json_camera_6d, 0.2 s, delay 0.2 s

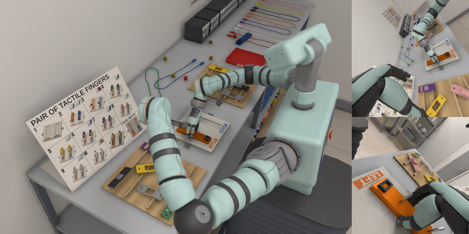R 74 69 1359, -3 76 65, -48 56 -68, 29, tips 14 18 105, 18 60 106, 4 60 106. L -46 49 1032, -1 74 68, 2 68 -74, 81, tips 13 10 103, 18 -89 104, 3 -90 105. Base. Camera 1847, 1 -74 -68
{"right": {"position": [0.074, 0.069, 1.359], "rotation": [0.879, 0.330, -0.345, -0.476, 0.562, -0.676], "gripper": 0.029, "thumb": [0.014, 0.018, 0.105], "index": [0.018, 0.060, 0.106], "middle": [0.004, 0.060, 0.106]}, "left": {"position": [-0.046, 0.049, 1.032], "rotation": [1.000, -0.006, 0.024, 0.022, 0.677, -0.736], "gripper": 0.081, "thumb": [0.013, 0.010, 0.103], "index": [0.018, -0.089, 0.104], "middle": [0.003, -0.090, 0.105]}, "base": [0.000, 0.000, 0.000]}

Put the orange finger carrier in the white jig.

{"right": {"position": [0.074, 0.069, 1.359], "rotation": [0.879, 0.329, -0.344, -0.475, 0.561, -0.678], "gripper": 0.035, "thumb": [0.014, 0.014, 0.105], "index": [0.018, 0.063, 0.106], "middle": [0.004, 0.063, 0.106]}, "left": {"position": [-0.046, 0.048, 1.032], "rotation": [1.000, -0.006, 0.024, 0.022, 0.677, -0.736], "gripper": 0.081, "thumb": [0.013, 0.010, 0.103], "index": [0.018, -0.089, 0.104], "middle": [0.003, -0.090, 0.105]}, "base": [0.000, 0.000, 0.000]}
